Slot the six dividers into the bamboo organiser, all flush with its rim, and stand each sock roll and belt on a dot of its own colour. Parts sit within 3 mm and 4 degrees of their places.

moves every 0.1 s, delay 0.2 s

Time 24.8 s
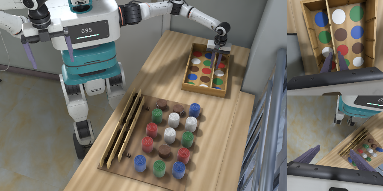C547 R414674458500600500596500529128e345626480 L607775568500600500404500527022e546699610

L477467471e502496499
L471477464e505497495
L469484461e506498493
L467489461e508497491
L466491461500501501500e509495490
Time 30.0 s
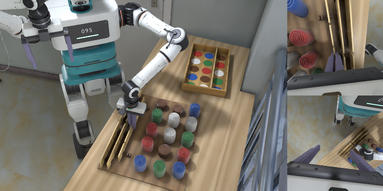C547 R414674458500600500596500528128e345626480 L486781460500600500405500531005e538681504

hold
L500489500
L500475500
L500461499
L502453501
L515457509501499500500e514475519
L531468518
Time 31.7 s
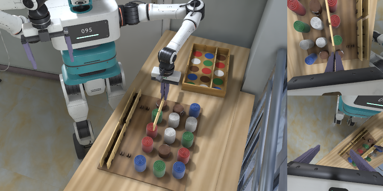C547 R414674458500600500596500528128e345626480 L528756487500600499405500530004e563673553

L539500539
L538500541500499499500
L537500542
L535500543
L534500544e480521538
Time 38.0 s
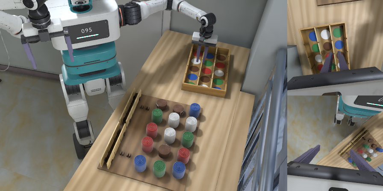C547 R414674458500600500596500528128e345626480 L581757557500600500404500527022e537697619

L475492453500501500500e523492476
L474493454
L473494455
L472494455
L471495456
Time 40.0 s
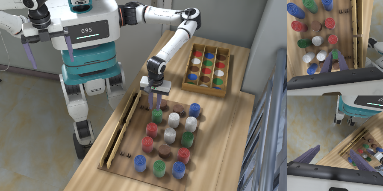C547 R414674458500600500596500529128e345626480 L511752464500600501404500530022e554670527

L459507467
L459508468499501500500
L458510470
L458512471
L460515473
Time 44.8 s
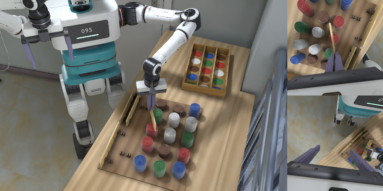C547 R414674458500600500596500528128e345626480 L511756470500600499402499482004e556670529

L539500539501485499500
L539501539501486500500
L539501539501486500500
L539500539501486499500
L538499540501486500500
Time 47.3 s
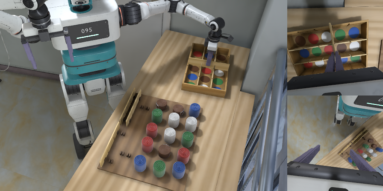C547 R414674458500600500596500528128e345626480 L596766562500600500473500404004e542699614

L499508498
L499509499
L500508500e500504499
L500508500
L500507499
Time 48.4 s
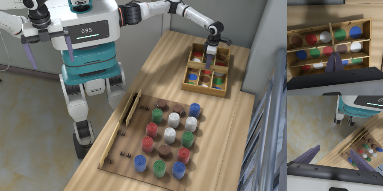C547 R414674458500600500596500529128e345626480 L595772561500600500473500404004e542700614

L500519499
L501517499e501504497
L500513499e500505498
L500509500
L500505500
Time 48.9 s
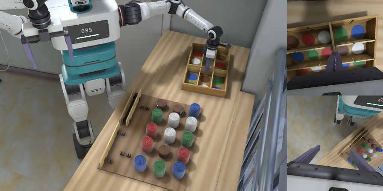C547 R414674458500600500596500529128e345626480 L595779561499600500473500404004e542701613

hold
hold
L500502500500500500518
hold
hold
hold
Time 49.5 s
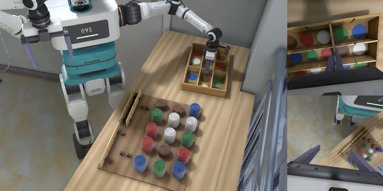C547 R414674458500600500596500528128e345626480 L595782561500600500473500404004e543701613

L500500500
hold
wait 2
L500489500
L499475500
L497462496500501500500e499497502
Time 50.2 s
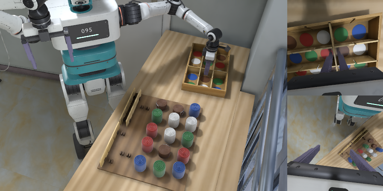C547 R414674458500600500596500528128e345626480 L595781561500600500473500404022e542701613

L493456490500503500500e501497500
L484460478500507500500e505495496
L476468467500510501500e510494491
L471477460500512501500e513494487
L468485457501513501500e515492485
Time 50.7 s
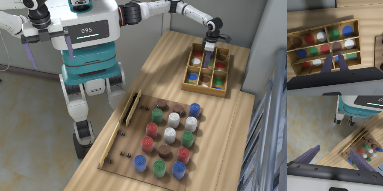C547 R414674458500600500596500529128e345626480 L590761554500600500466500406022e542699614

L467489456500513500500e517492480
L466491457500513501500
L465492457500514501500
L464493458500514501500
L464494458499513500500
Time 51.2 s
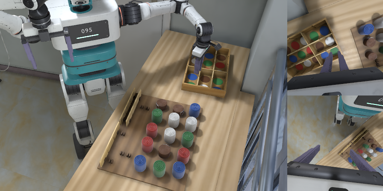C547 R414674458500600500596500529128e345626480 L572753531500600501444501417022e551694604

L464495459499513500500
L463495459499514501500
L462496459499514501500
L462497460499514501500
L461497460499514501500e506478450
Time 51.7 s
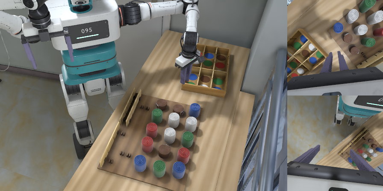C547 R414674458500600500596500529128e345626480 L552750508500600501424501435022e561684585

L460498461500514500500
L461499461499514500500
L460501462499514501500
L459501463499513501500
L458502463499513501500e485488448
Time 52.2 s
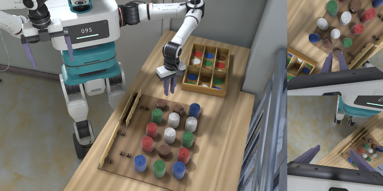C547 R414674458500600500596500528128e345626480 L530750487501600501409501458022e563673556

L458503464499514501500
L458503464499514500500
L457505465499514500500
L457506465499514500500
L457506466499514501500
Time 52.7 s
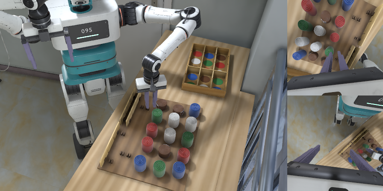C547 R414674458500600500596500529128e345626480 L506751467500600501401501483022e554668526

L456507468499514501500e466504461
L455508468499514500500e462504463
L455510469499513500500e460507466
L456512470499513500500
L458515471499513500500
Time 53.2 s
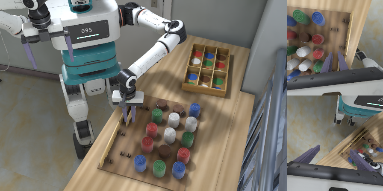C547 R414674458500600500596500529128e345626480 L481755449500600501400500510022e535670503

L461518474499512500500
L472520481499509501500
L484519488498505501500
L494512493498502500500
hold
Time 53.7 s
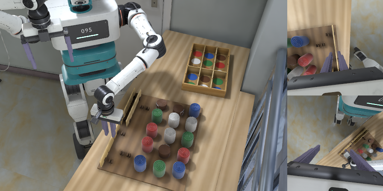C547 R414674458500600500596500528128e345626480 L461765436500600501405500530022e512678489

hold
L501500500
hold
hold
L501508501
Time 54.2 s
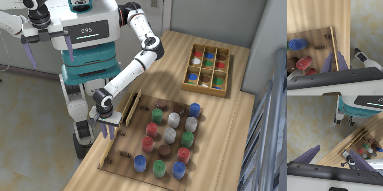C547 R414674458500600500596500529128e345626480 L460767436500600500405500531022e510680488

L502516501
L502522501
L500524500
L499523500
L500518500
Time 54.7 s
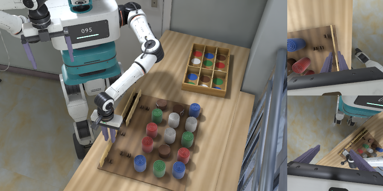C547 R414674458500600500596500528128e345626480 L461774436500600500405500531022e510684488

L501511500
L501503500500500500500
L500500500
hold
L500500500500500500478
hold
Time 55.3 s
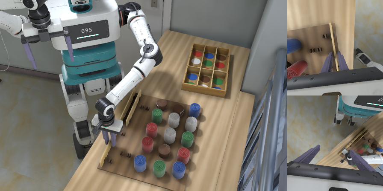C547 R414674458500600500596500529128e345626480 L461781436500600500405500531022e509688488

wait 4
L500500500
hold
hold
L500489500
L500476500
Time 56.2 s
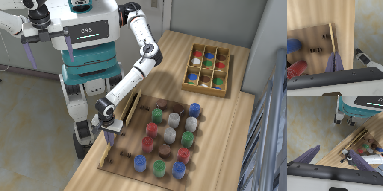C547 R414674458500600500596500529128e345626480 L461781436500600500405500531004e509688488

L500462500
L502455502
L514457508501497500500
L528467515501493500500
L538480522500491500500
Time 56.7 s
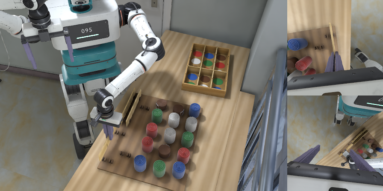C547 R414674458500600500596500529128e345626480 L461766436500600499405500531004e512680489

L544491526501490500500e541486525
L546497528501489500500
L545500529501489500500
L545501530501489500500
L545501531501489500500
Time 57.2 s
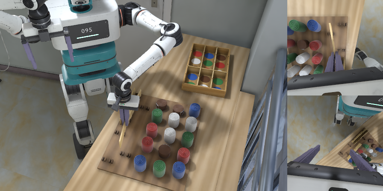C547 R414674458500600500596500529128e345626480 L482756448500600499401500514004e533671501

L544500532501489500500
L543500532501489500500
L542500533501489499500e525500542
L542500534501488499500e522499545
L541500535501488500500
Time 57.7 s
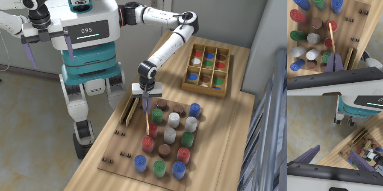C547 R414674458500600500596500529128e345626480 L506756465499600499400499493004e552671522

L541500535501489500500
L540500536501489500500
L539500537501489499500
L538500538500489499500
L537500539501489500500
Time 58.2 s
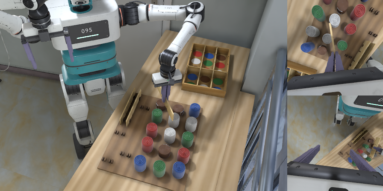C547 R414674458500600500596500529128e345626480 L529756484499600500404499471004e563674550

L537500539501488500500
L536500539501488499500
L535500540501489499500
L534500541500489500500
L534501542500489500500e482520542
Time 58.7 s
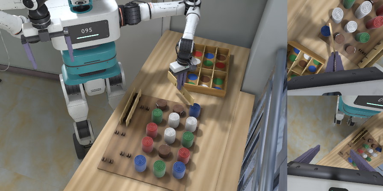C547 R414674458500600500596500529128e345626480 L550756505500600500413500451004e562683580

L533500543501489499500e481520536
L531500543501489499500e480517532
L531500544501488500500e480514528
L531500545501488500500e480511526
L529500545501489499500e481509522
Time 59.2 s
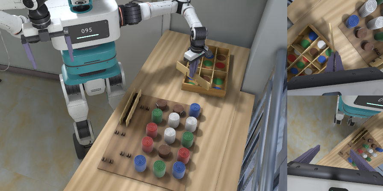C547 R414674458500600500596500529128e345626480 L568756529500600499425499434004e552693602

L528500545501489499500e482508519
L528500545500489500500e483506517
L527500546500489500500e485505514
L526500547501489499500e487495514
L525500548501489499500e489489513
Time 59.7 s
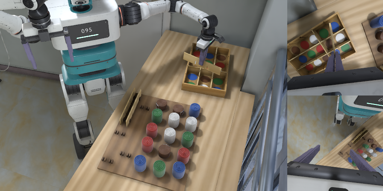C547 R414674458500600500596500528128e345626480 L586756556499600499443499418004e540699616

L524500548501489499500e491492510
L523501548501489499500e491498508
L522503548500489499500e493499506
L520510546500490500500e496501503
L518516541501491500500e497503501
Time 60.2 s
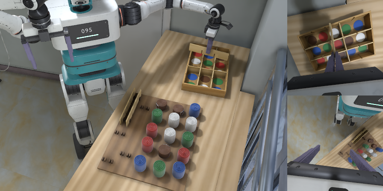C547 R414674458500600500596500529128e345626480 L598756580500600500460500408004e535696621

L512521527501494499500e500506499
L506522512
L502514504
hold
hold
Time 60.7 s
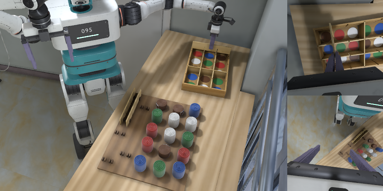C547 R414674458500600500596500529128e345626480 L606765598500600500472499404004e534698621

hold
L500504499
L499508498500499500500
L499508499
L500508500
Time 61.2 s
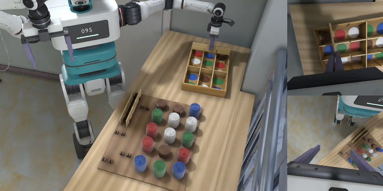C547 R414674458500600500596500529128e345626480 L606767598500600500472500404004e534698621

L500508500
L500507499
L500504499
hold
hold
